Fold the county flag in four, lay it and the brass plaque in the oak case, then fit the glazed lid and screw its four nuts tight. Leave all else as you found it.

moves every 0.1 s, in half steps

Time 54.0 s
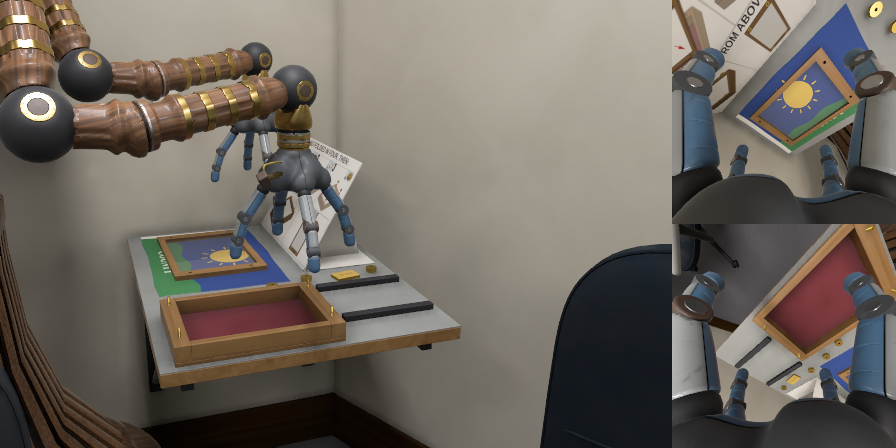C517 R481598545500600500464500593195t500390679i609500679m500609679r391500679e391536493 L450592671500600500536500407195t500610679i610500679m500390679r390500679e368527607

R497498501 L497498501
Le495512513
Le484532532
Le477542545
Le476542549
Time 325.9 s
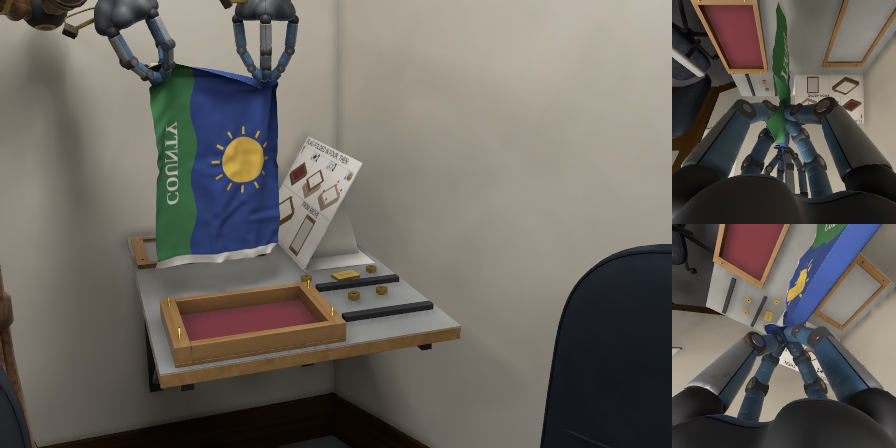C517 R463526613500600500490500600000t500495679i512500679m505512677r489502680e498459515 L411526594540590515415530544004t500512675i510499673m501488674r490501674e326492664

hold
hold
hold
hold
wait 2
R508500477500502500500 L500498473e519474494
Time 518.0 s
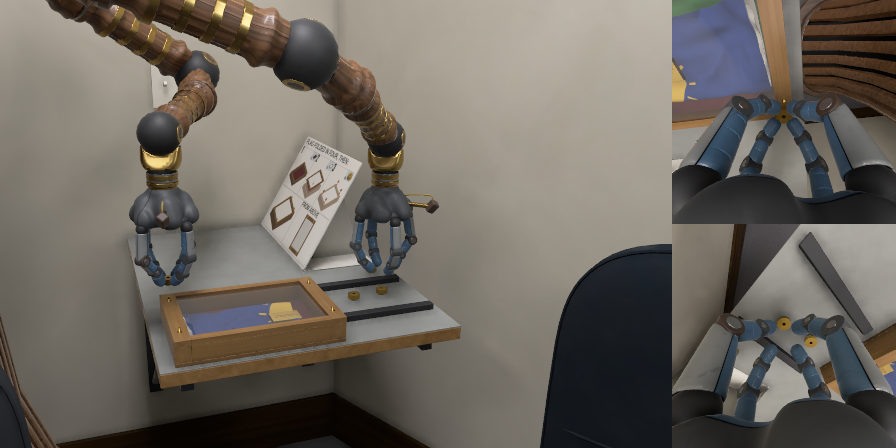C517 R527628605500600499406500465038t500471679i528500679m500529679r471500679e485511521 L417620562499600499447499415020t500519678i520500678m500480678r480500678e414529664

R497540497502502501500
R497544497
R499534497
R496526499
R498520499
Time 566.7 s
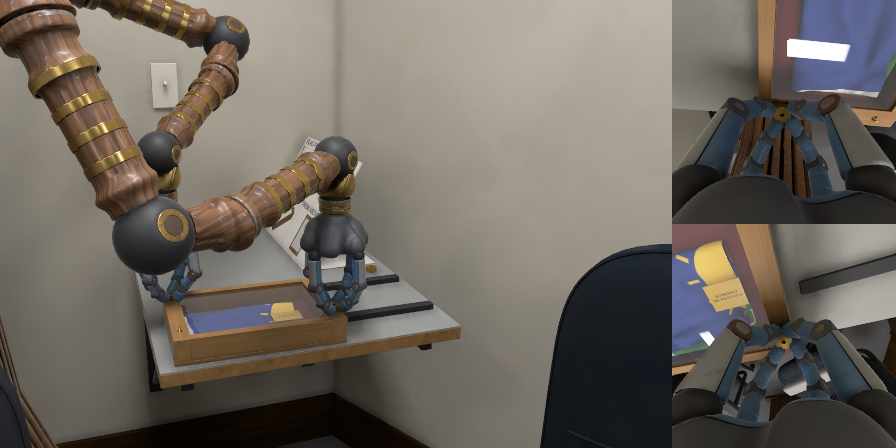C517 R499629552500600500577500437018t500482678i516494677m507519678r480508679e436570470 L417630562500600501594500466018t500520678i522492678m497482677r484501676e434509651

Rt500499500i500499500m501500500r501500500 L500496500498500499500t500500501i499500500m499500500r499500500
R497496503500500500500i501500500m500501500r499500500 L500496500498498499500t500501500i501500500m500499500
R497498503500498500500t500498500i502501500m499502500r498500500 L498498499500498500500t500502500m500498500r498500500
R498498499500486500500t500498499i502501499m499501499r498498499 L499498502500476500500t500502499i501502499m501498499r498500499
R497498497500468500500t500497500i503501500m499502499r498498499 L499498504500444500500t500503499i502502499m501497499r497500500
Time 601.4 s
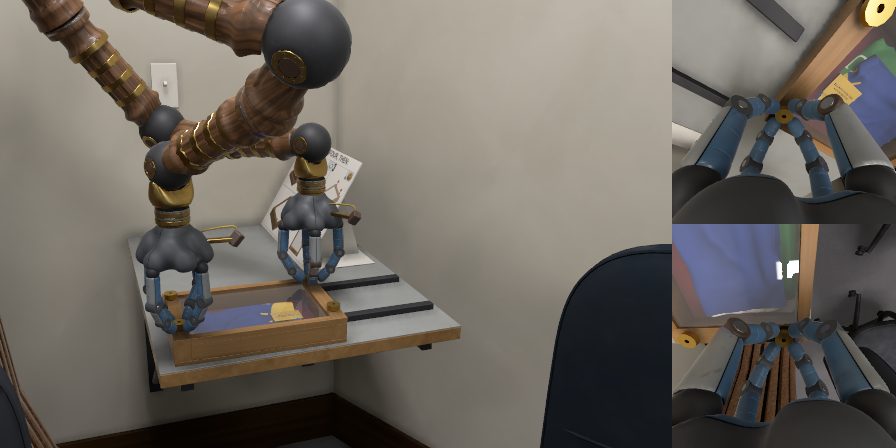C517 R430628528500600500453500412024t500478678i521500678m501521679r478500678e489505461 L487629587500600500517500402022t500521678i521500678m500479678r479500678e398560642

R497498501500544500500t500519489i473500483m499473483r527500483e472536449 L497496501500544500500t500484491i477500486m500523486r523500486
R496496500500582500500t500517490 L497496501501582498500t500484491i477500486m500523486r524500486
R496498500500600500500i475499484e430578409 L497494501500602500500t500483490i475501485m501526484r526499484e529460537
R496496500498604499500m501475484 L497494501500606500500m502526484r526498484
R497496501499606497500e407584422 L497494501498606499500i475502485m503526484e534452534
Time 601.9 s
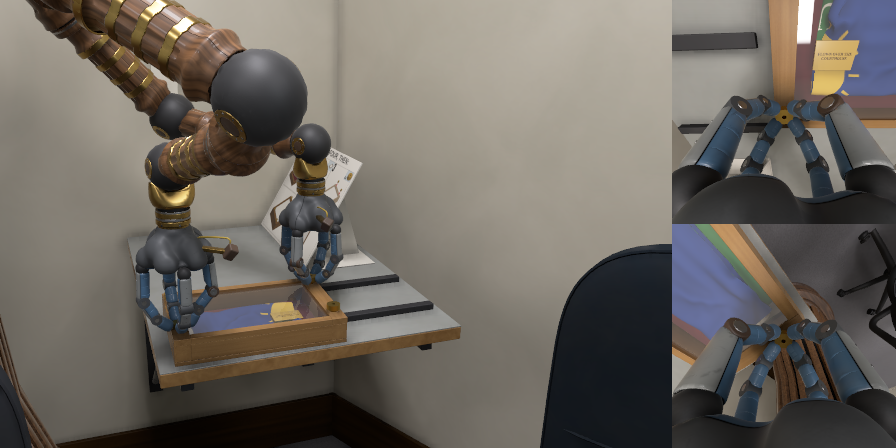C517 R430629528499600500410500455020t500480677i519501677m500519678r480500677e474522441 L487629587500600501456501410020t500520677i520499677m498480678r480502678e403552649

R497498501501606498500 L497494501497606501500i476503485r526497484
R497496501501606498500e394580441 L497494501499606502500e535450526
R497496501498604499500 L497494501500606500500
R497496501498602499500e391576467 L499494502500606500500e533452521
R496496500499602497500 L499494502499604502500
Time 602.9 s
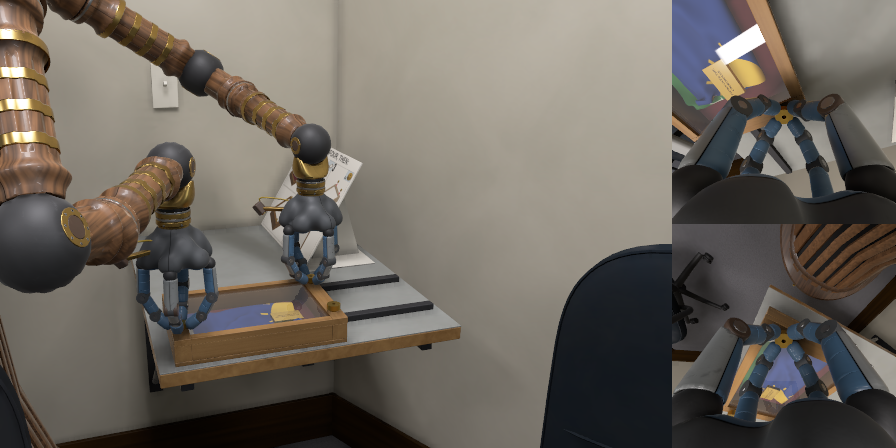C517 R430629528500600500504500600020t500480677i520500677m500520678r480500677e414559425 L487629587500600500444500583020t500520677i520500678m499480678r480501677e418528660

R496496500498596499500 L497494501500598500500
R497496501500592500500e454522515 L499494502500594500500e525462501
R497496501500592500500e489506507 L499494502500594500500
R498496499498594499500e500502504 L499496502500596500500
R498496499498596499500e501502503 L499494502500596500500
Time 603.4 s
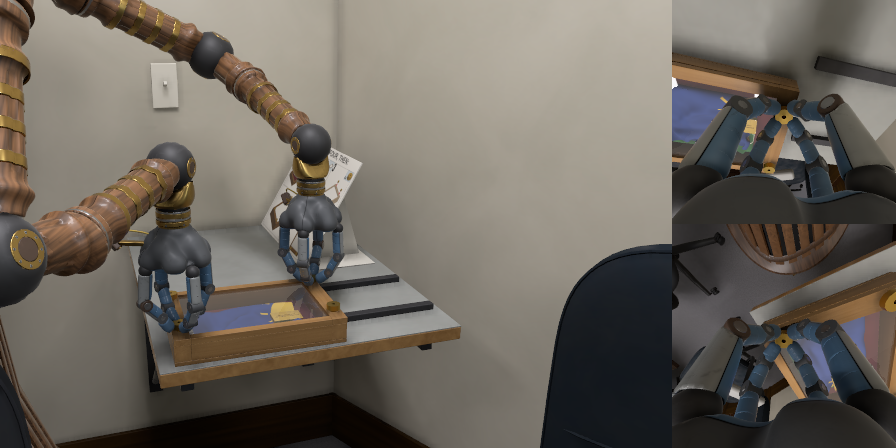C517 R430629528500600500581501559020t500480677i520500677m500520678r480500677e403564428 L487629587500600500532500595020t500520677i520500678m499480678r480501677e424518660

R496496500500594500500r525499485e502500501 L499494502500594500500i475504484m503526484r525497485
R496496500500592500500e502500501 L499494502500592500500
R496496499500592500500e502500501 L497494501500592500500
R496496499500592500500e502500501 L497496501500594500500
R496496499500592500500e502500501 L499494502500594500500
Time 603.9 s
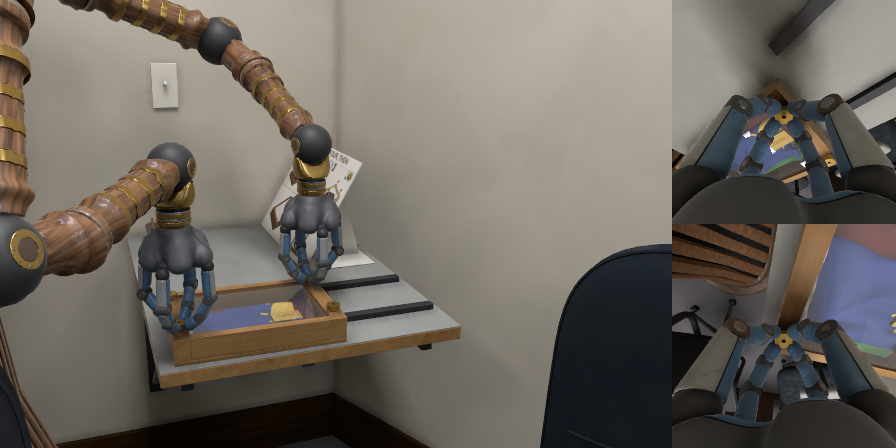C517 R430629528499600500597501474020t500480677i520500677m500520678r480500677e403564428 L487629587499600500594501535020t500520677i520501678m500480678r480500678e429509659

R496496500500592500500e504500501 L499494502500592500500
R496496500500590500500e504500501 L499496502498592499500
R497496501500590500500e504500501 L499496502498594499500
R498496499500590500500e502500501 L499494502501590498500
R498496499499562497500e502502501 L499494502501560498500
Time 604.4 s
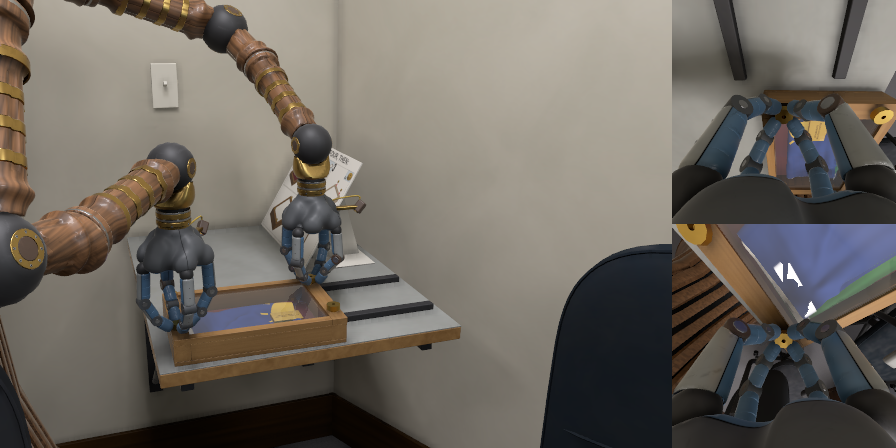C517 R430629528499600501543501410020t500480677i520500677m500519677r480499677e403564427 L487629587500600500586500450020t500520677i520501678m500480678r480500678e433503657

L497494501500524500500i475501485m501526484
R496496500500502500500
hold
R496496500500500500500t500515491i478499487m500479487r521501487 Lt500485491i479501487m501522486r522499487
Rt500506496i491500495m500491495r509500495e510498502 Lt500494497i491500495m501510495r509500495
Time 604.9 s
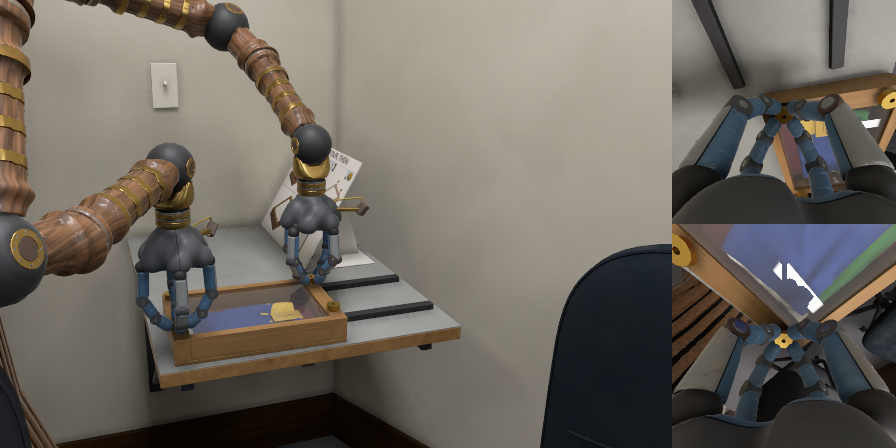C517 R430629528500600500533500406020t500480677i520500677m500519677r480500677e403564427 L487629587500600500581501441020t500520677i520501678m500480678r480500678e433502657

R496496500500498500500t500499500i501500500m500501500r499500500e522494498 L497496501500498500500t500501500i501500500m500499500r499500500
R497496501500496500500t500499500e527492497 L499496502500496500500t500501500
R497498501500492500500t500499500i501500500m500502500r498500500e529492498 L497496501500494500500t500502500i501500500m500499500r499500500
R497498501500464500500t500498499i501500499m500502499r498500499e550482493 L497498501501464498500t500502499i502500499m500499499r499500499
R497498501500430500500i502500499 L497498501501428498500t500503499i503500499m500498499r498500499
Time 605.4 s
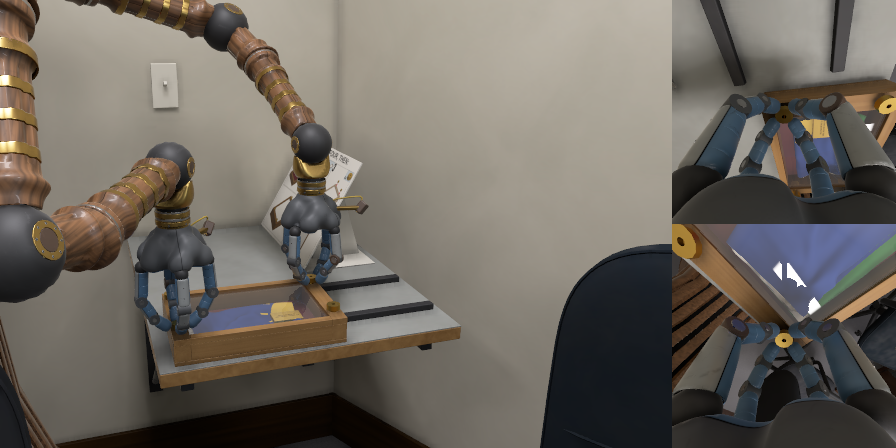C517 R429629528500600500545500411026t500477678i523501678m500522678r478499677e411561425 L487629587500600501588500452026t500523678i522501678m500477679r477500678e433503657

R497498501500410500500t500498500r498500500 L497498501498408499500t500502500m500498499
R497500501500404500500t500500501m500501500 L497500501498404499500t500500501e487526506
R497498501500404500500 L497500501500404500500t500500501i502500501m500497501r498500501
R498498499502406501500t500499501i502500501m500502501r499500501 L496498499500404500500t500501501i502499501r498500501
R500498500502406501500m500503501r498500501 L496498500500404500500r498500501e487528501
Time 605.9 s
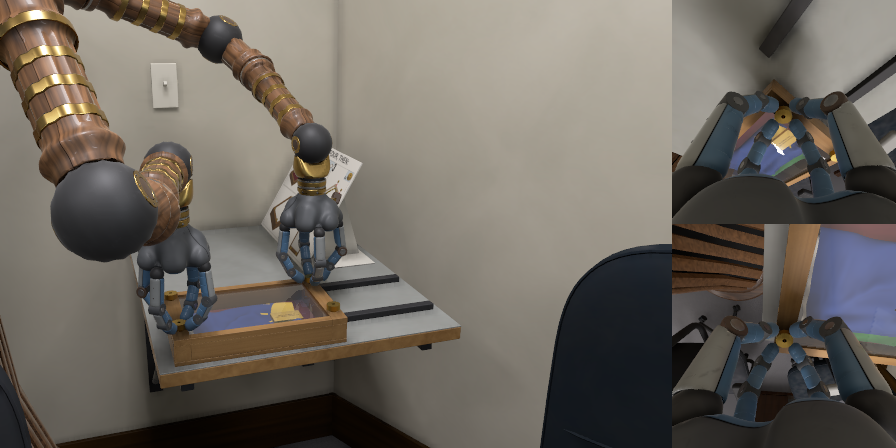C517 R429629528500600500595500470028t500476678i524501677m500524677r476499677e439547425 L487629587500600500595500530030t500524678i525501678m500475678r475500678e429510660

R497498501499410502500t500498500i502500501e582450520 L497498501500410500500t500502501
R497498501499416502500i502500501m500502501r498501501 L497500501500416500500i501500501m500499500r499500500
R497498501500418500500t500498501 L497498501500414500500i501500501
R497498501500412500500t500499501m500501501 L497498501500410500500t500501500r499500500e485530499
R497500501500406500500 L497498501501406498500
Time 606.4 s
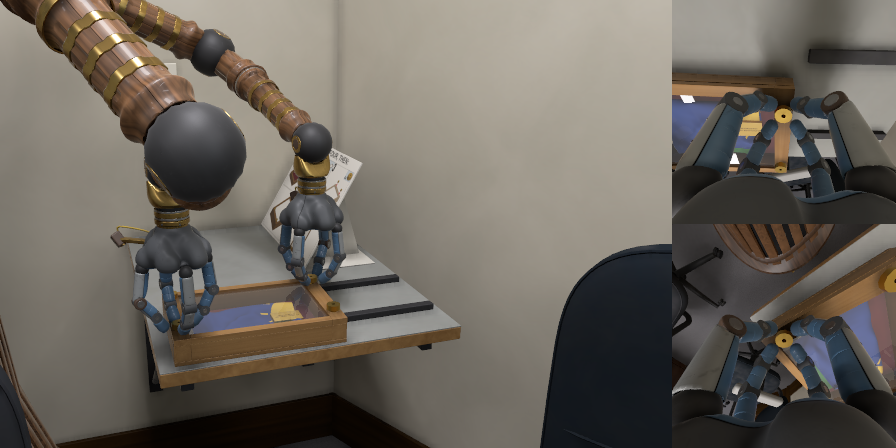C517 R429629528500600500586500551034t500473679i526501679m500527679r474500679e462532434 L487628587500600499540501592034t500526679i527500679m500473679r474500678e424518661

R500498500499404502500r499500500 L497500501502402501500
R498498499499402502500 L496500499500400500500e483536494
R497498501499402502500 L497498501501400498500
R497498501500402500500 L497498501501398498500
R497498501500402500500 L496498500500400500500e478540490
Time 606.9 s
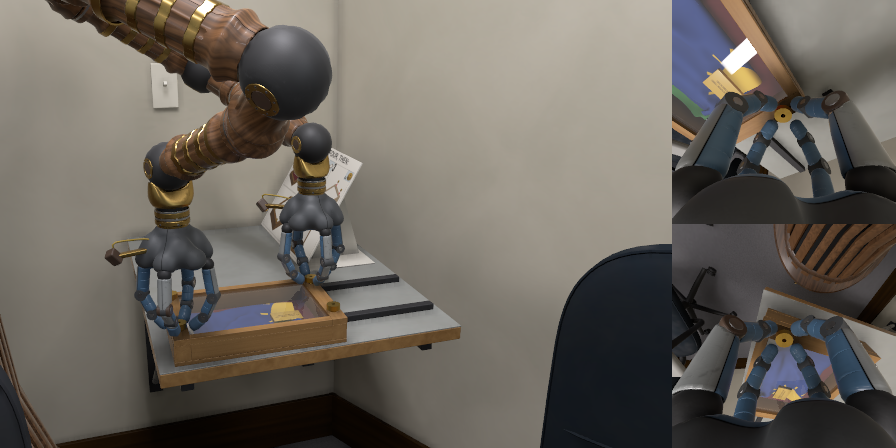C517 R430629528501600500500500600035t500473679i527501679m500527679r473500679e484512454 L487629587500600500441500581035t500527679i527500679m500473679r473500679e418528660

R497498501499406502500e536450558 L496498500500406500500
R497498501499408502500e511482517 L497498501500408500500
R498498499500410500500e503494503 L498500499500408500500
R499498497500410500500e501496498 L498498499501408498500
R498500499500408500500e500498496 L498500499501408498500
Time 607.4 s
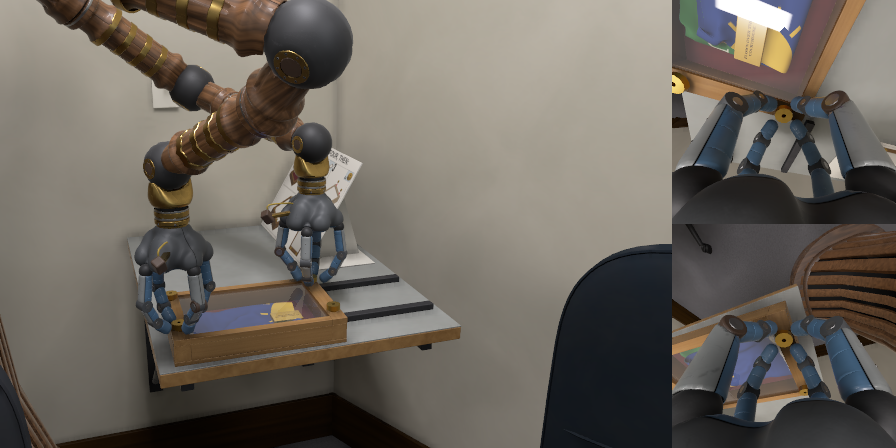C517 R430628528500600500423500563034t500473679i527501679m500527679r473500679e489505462 L487629587500600499400500504035t500527679i527500679m500473679r473500679e411539657

R497500501500408500500e499500497 L498500499500408500500
R497498501500410500500e499500497 L497498501500408500500
R497498501500410500500e501498498 L497498501503408499500
R498498499500408500500e498500499 L497500501503408499500
R498498499500408500500e498500499 L498500499500408500500
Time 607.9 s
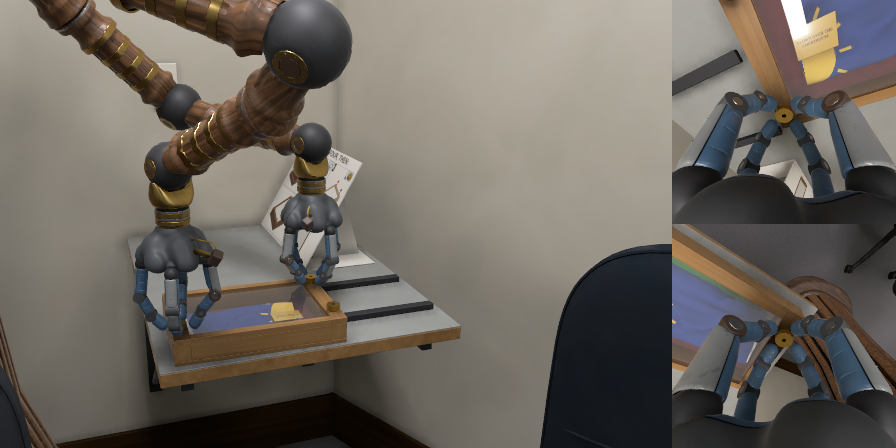C517 R430629528500600500402500481034t500473679i527501679m500527679r473500679e489505461 L487629587500600500433500425035t500527679i527500679m500473679r473500679e405549651

R497500501501408498500e500500500 L498498499500406500500
R497500501501408498500e500500500 L496498500501408498500
R498498499500410500500e498500499 L496500500503408499500
R498498499500422500500e500498496 L497500501503420499500
R497498501500454500500e500498500 L498500499501456498500
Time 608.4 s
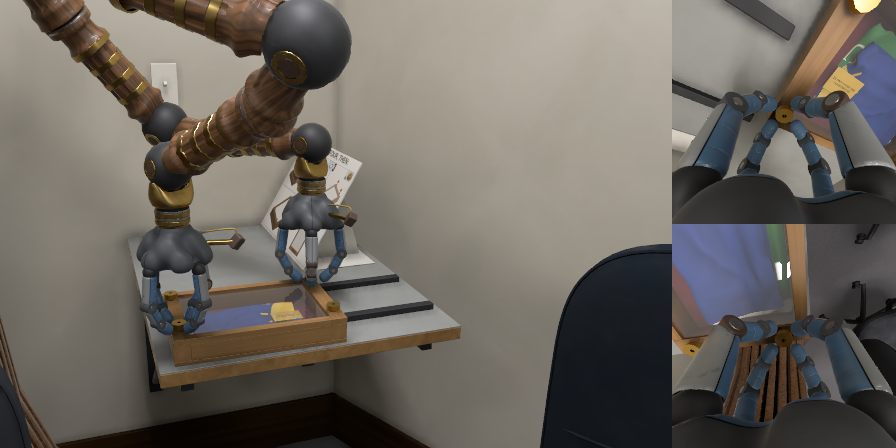C517 R430629528500600500449500414034t500473679i527501679m500527679r473500679e489506461 L487629587500600500512500401035t500527679i527500679m500473679r473500679e398559643

L498498499501486498500
hold
L497498501
Rt500504500i497499500m500495500r504500500 L497498501500502500500t500496500i496500500m500503500r503500500
R498500499500502500500t500510500i491499500m500490500r509500500 L497498501t500490500i490500500m500509500r509500500
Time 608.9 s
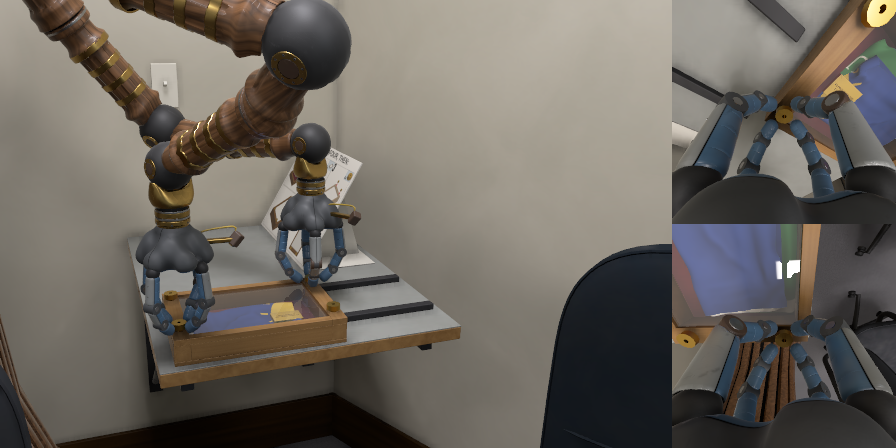C517 R430629528500600500454500411034t500473679i527501679m500527679r473500679e489506461 L487629587500600500519500402034t500527679i527500679m500473679r473500679e398559642

R497500501500504500500t500502499i498500499m500497499r502500499 L497498501500504500500t500498499i497500499m500502499r502500499
R497500501t500508496i488500495m500488494r511500495 Lt500493496i489500494m500511495r511500495
R497500501500502500500t500513492i481500489m500480488r519500489 L497498503500504500500t500487492i481500488m500518489r519500489
R497498501500504500500t500520489i473500484m500472483r527500484 Lt500481489i473500483m500526484r526500484
R497498501500516500500i475500485 L497496501500516500500t500484492i478500487m500521488r521500488
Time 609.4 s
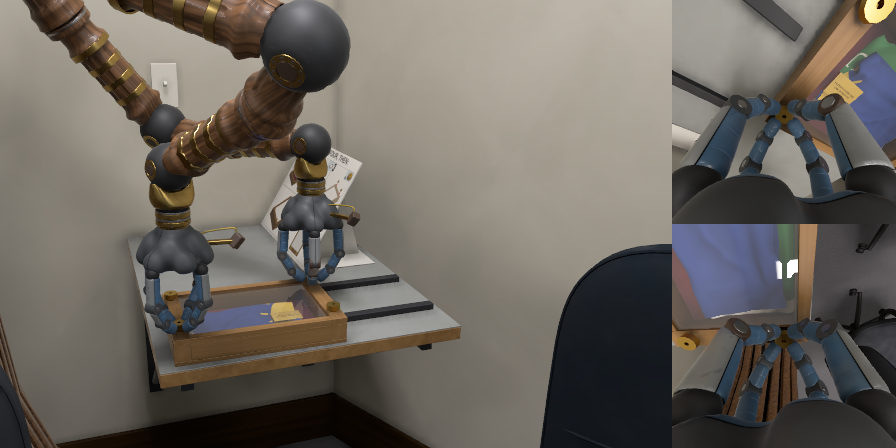C517 R430629528500600500451500413020t500480678i520500677m500520678r480500677e488506460 L487629587500600500515500401020t500521677i520500677m500480677r480500677e398559642

R497498501500552500500m500474484 L497496501500552500500t500488494i483500491m500516491r516500491
R498498499501586498500t500517490m499474484e444568417 L497496501500586500500e526466533
R498498499499600497500m498474484r524498485 L497496501500602500500t500486492i480500489m500519489r519500489
R498498499500604500500e415584414 L497496501500606500500t500483491i476500486m500523487r522500487e533454536
R497498501500604500500 L497496501498606499500t500483490i475500485m500524486r524500486
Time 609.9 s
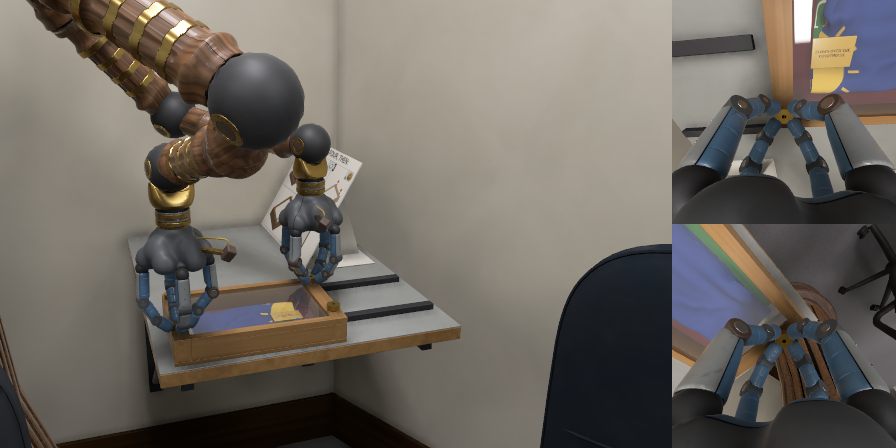C517 R430629528500600500408500461020t500480678i520499677m501520678r480501677e472523440 L487629587500600501451501413020t500520678i520500677m500480677r480500677e404551650

R496498500500604500500e401582435 L497496501497606501500m500524485e534452530
R496498500499604497500 L499496502499606502500
R497498501499604497500e390578458 L499496502500606500500e535450522
R497498501500602500500 L497496501500604500500
R496498500500600500500e390568480 L497496501500602500500e531454514
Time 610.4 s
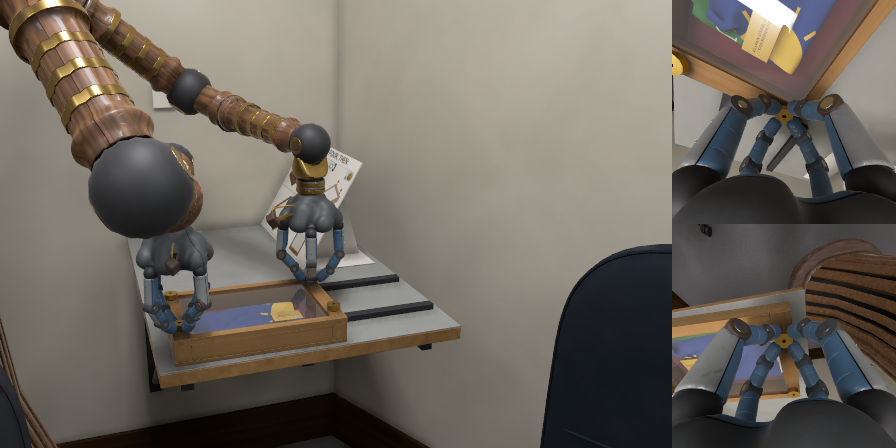C517 R430629528500600500423499564020t500480678i520499677m501520678r480501677e443544426 L487629587500600500400500504020t500520678i520500677m500481677r480500677e411539657

R496498500498598499500 L497496501499600502500
R495498502498598499500e393560500 L499496502499600502500e531456509
R495498502498598499500 L499496502500600500500
R496498500499598497500i476502485m497475484r525497484e396550514 L497496501500600500500e528458506
R496498500499598497500 L497496501500600500500
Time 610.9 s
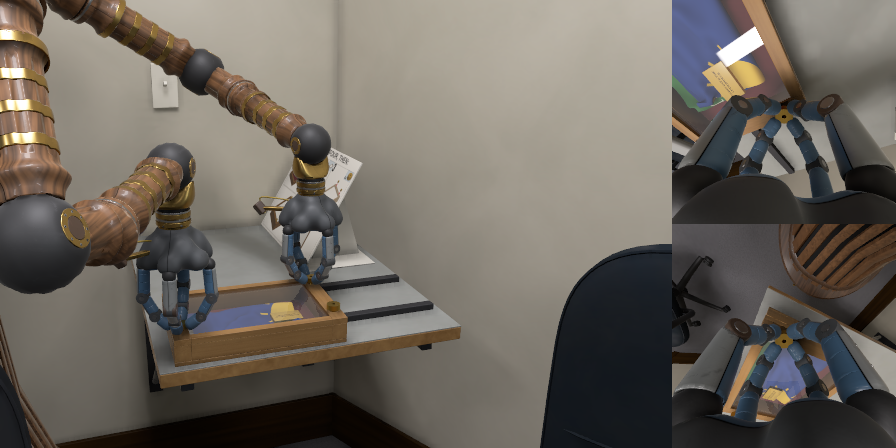C517 R430629528500600500507500600020t500481678i520500677m501520678r480501677e414560425 L487629587500600500446500584020t500520678i520500677m500481677r480500677e419527660

R497498501500596500500 L499496502500598500500e525460501
R497498501500594500500e458520514 L499496502500598500500
R497498501498594499500e495506507 L499496502500596500500
R497498501500594500500e505502504 L499496502500596500500
R497498501500596500500e502500501 L499496502500596500500
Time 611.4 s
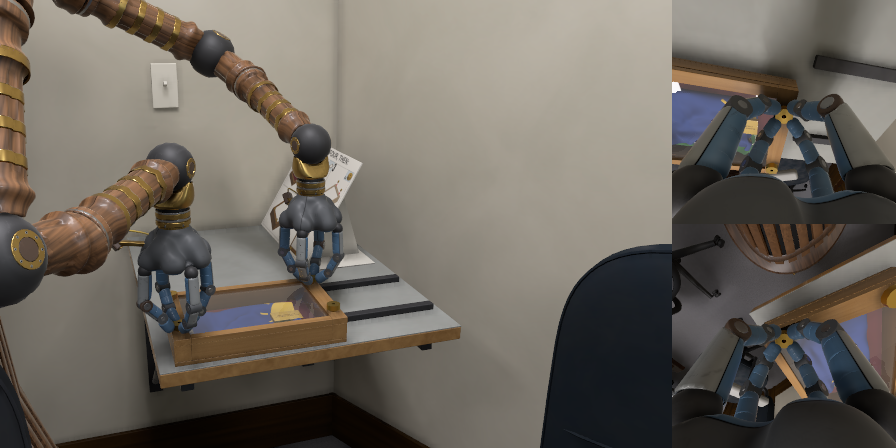C517 R430629528500600500583500556020t500480678i520500677m500520678r480500677e403564428 L487629587500600500535500594020t500520678i520500677m500481677r480500677e425517660

R496496499500596500500e502500501 L497496501500596500500
R496498499500596500500e502500501 L497496501500596500500i476501485m500525484r523501486
R498498499500594500500e502500501 L497496501500596500500
R498496499500594500500e502500501 L497496501500596500500
R496498499500596500500e502500501 L500496500500596500500
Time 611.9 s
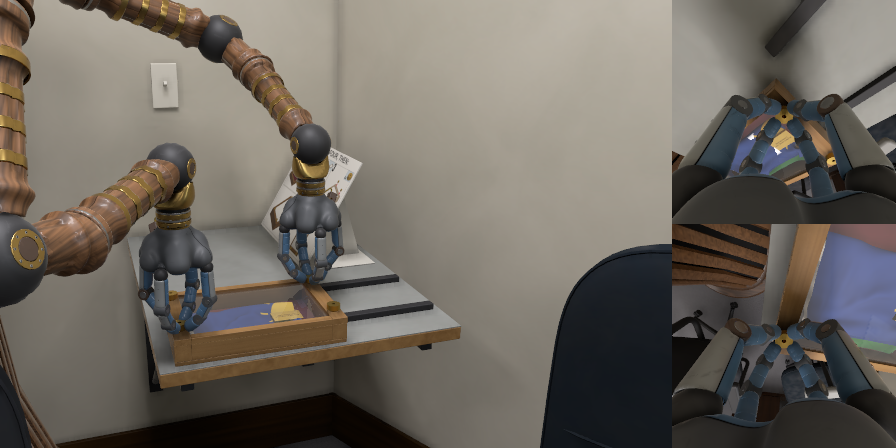C517 R430629528500600500597501478020t500480678i520500677m500520678r480500677e403564428 L487629587500600500593500537020t500520678i520500677m500481677r480500677e430508659

R496498499500596500500i476500485r525499484e502500501 L500496500500596500500
R498496499500594500500e504500501 L497496501500596500500
R498498499500594500500e504500501 L497496501500596500500
R496498499498574499500e503500503 L497496501500574500500
R496496500498536499500 L497496501500536500500
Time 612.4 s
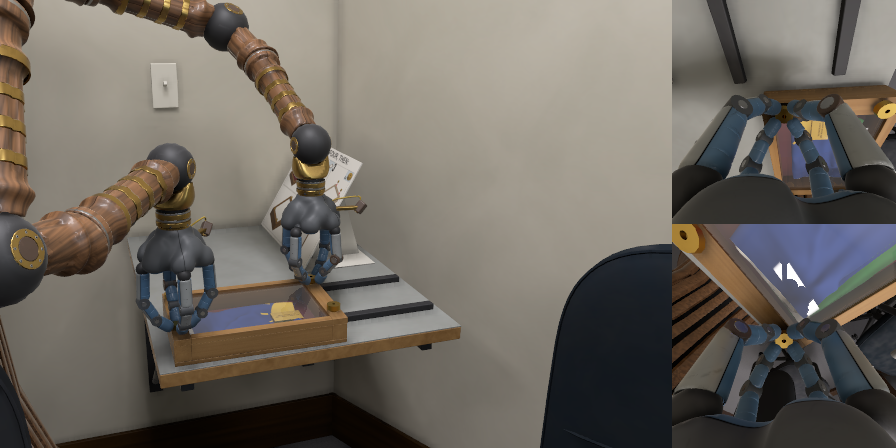C517 R430629528500600500539500408020t500480678i520500677m500520678r480500677e403564427 L487629587500600501585500447020t500520678i520501677m500481677r480500677e433502657

hold
Lt500485491i479501488m499522486r520501488
Lt500489494i484501492m499517490r515502492
Rt500509495i487500493m499487493r513499493e509498499 Lt500494497i492500496m500509495r508501496
R497498501500496500500t500501500i499500500m500499500r501500500e519494496 L497496501500498500500t500499500i499500500m500501500r501500500
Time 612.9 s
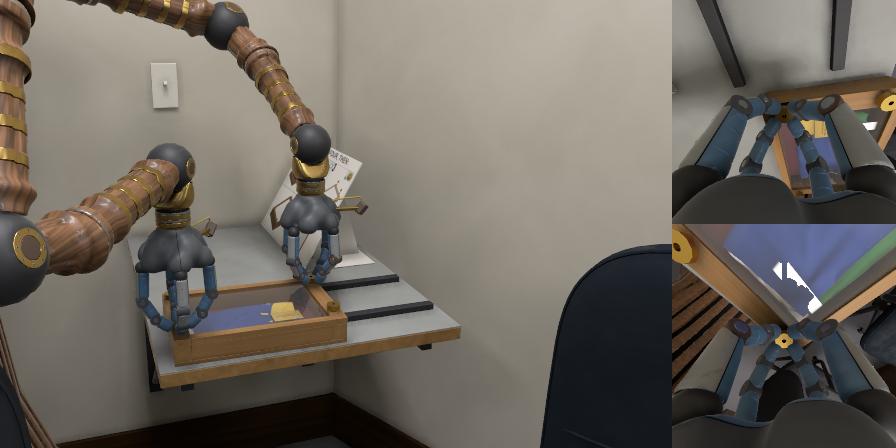C517 R430629528500600500536500407020t500480678i520500677m500520678r480500677e404564427 L487629587500600501582500443021t500521678i520501678m500481677r480500677e434502657

Rt500499500i501500500m500501500r499500500e526492495 L499498502500496500500t500501500i501500500m500499500r499500500
R497498501500496500500t500499500i501500500m500501500r499500500e527492495 Lt500501499i501500499m500499499
R497498501500474500500t500498499i502500499m500502499r498500499e543486493 L497498501500476500500t500502499i502500499m500498499r499500499
R497498501500436500500t500498499i502500499m500502499r498500499 L497498501500436500500t500502499i502500499r498500499
R497498501500412500500t500497499i502500499m500502499r497500499 L498498499498410499500t500502500i502500500m500498500
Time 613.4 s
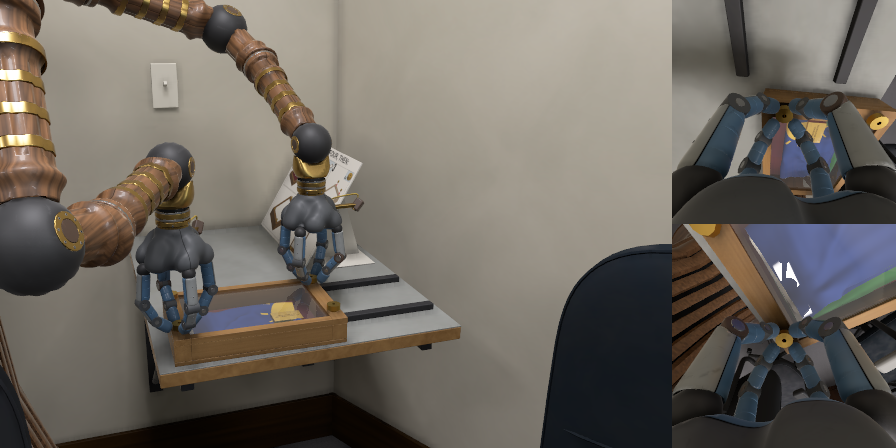C517 R430629528500600500557500418027t500477678i523500677m500523678r477500677e415559425 L487629587500600500594500465026t500524678i523501677m500478677r477500677e433504658

R497500501500406500500t500498500r498500500 L497500501500404500500m500499500e487526506
R500500500500406500500m500502501r499500501 L497500501500404500500
R498498499502406501500t500499501i502500501m500502501r499500501 L497498501501404498500t500501501i502500501m500499501r499500501
R497498501502406501500t500498501m500502501r498500501 L496498499501404498500m500498501r498500501e486526503
R497498501499408502500i502500502m500502501r498500501e587446520 L497498501500408500500i502499501
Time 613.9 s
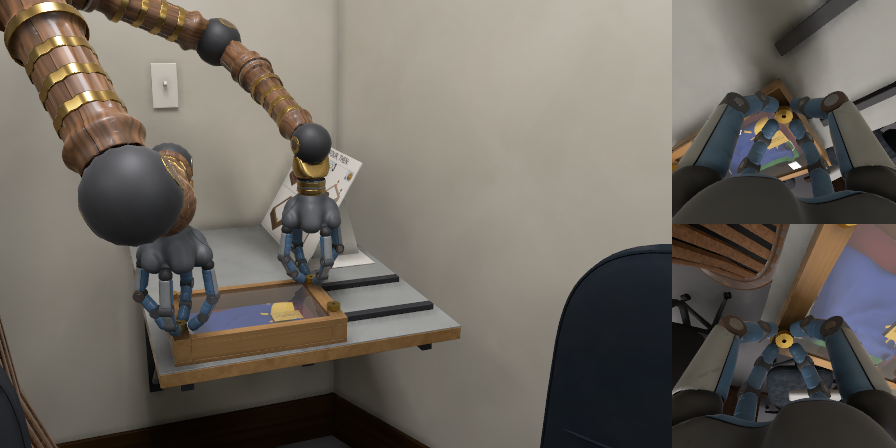C517 R430629528500600500600500504032t500474678i526500678m500526678r475500678e443545426 L487629587500600500580500560030t500526679i525501678m500476678r475500678e428511660

R499498502499412502500 L497500501500412500500t500501500i502499501m500498501
R497498501502412501500i501500501 L497500503500410500500m500498501r499500501
R498498499500408500500 L496498500500406500500t500501500r499500501e485532501
R498498499500404500500 L497498501500402500500i501500500
R497498501499402502500 L497500501500400500500r499500500e482534497
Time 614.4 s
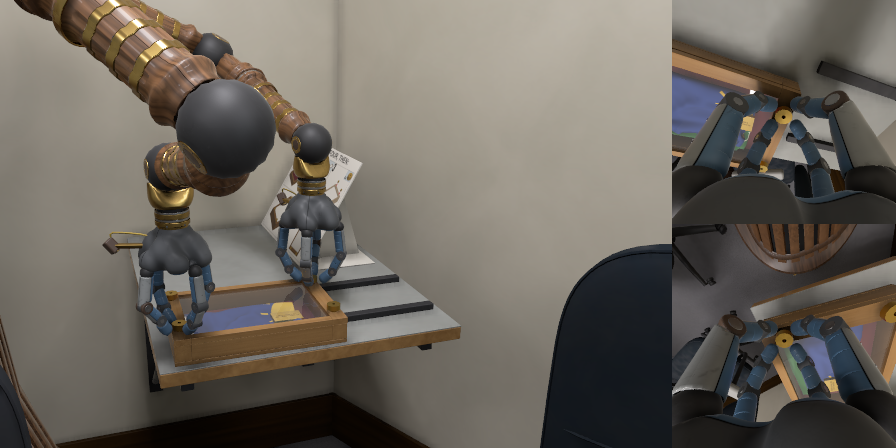C517 R430629528501600500560500580034t500473679i527500679m500527679r474500678e467528437 L487629588499600500502500600033t500527679i527500679m500474678r473500679e423519661

R497498501499402502500 L498498499501400498500t500501500
R497498501500402500500 L497498501501400498500
R497498501500402500500 L496500500500400500500e479538492
R497498501499404502500 L497498501500402500500
R499498502499406502500e535452556 L498498499500404500500
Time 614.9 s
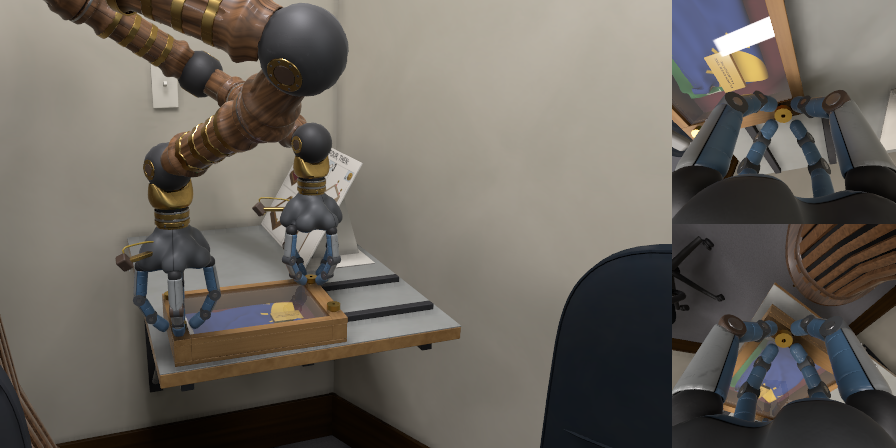C517 R430629528501600500480500598034t500473679i527500679m500527679r474500678e488507460 L487629588500600500426500567034t500527679i527500679m500474678r473500679e417529660

R498498499499406502500e510484514 L496500500500406500500
R496498499500406500500e502496501 L496498499501406498500
R498498499500406500500e500498500 L498498499503404499500
R498500499500406500500e499500497 L498500499500404500500
R498500499500408500500e499500497 L498500499500406500500
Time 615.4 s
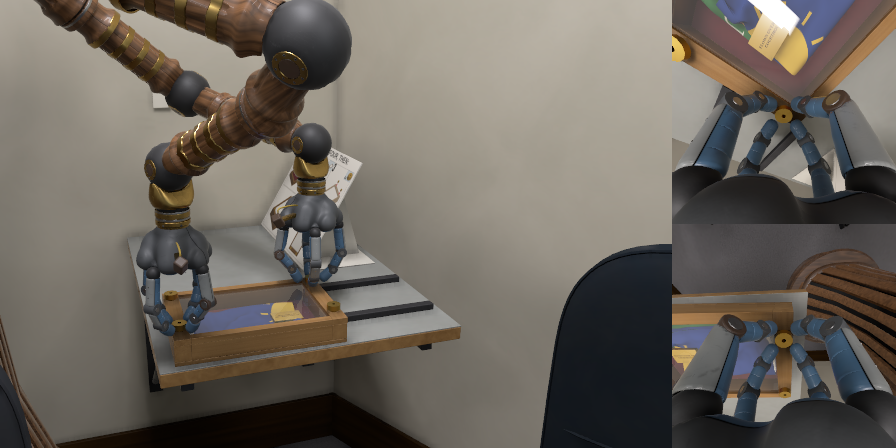C517 R430629528500600500407500537034t500473679i527500679m500527679r474500678e489506461 L487629587500600499403500474034t500527679i527500679m500474678r473500679e410541656

R498500499500406500500e499500497 L497500501500406500500
R497498501500406500500e501498498 L497498501501406498500
R497498501501406498500e500500500 L497498501503404499500
R497498501501406498500e500500500 L497498501503404499500
R498500499500406500500e499500497 L498500499501406498500
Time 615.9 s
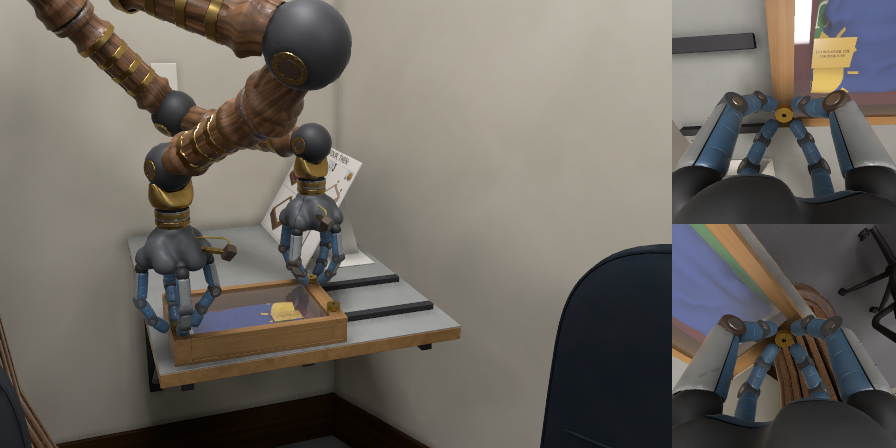C517 R430629528500600500413500451034t500473679i527500679m500527679r474500678e489506461 L487629588500600500462500408034t500527679i527500679m500474678r473500679e403552649

R498500499500406500500e499500497 L498500499501406498500
R497498501500410500500e500498500 L497500501500410500500
R497498501500442500500e500498500 L496498500500442500500
L497498501503478499500
R497500501500498500500
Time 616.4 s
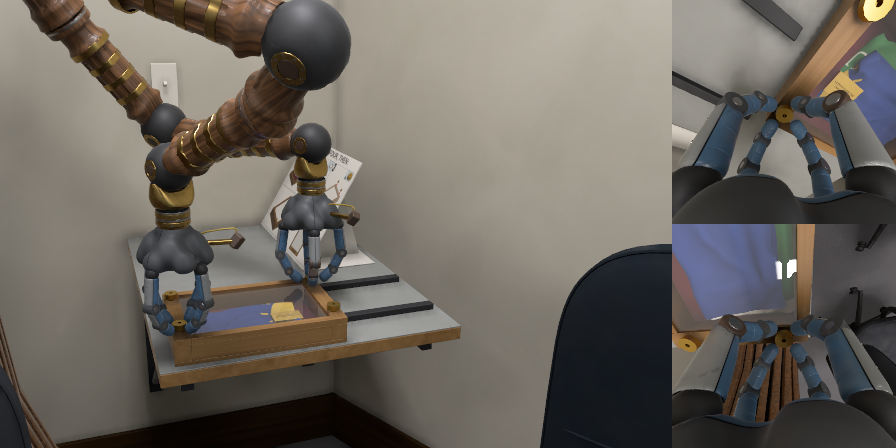C517 R430629528500600500450500413034t500473679i527500679m500527679r474500678e489506461 L487629588500600500515500401034t500527679i527500679m500474678r473500679e398559643

hold
hold
hold
R498498499t500505500i495500500m500495500r504500500 L496498499500502500500t500496500i495500500m500504500r505500500
R498498499501502498500t500510500i489500500m500489500r509500500 L496500499498504499500t500490500i490500500m500510500r510500500
R498498499501504498500t500502499i495500498m500496498r503500499 Lt500493500i494500500m500505500r506500500
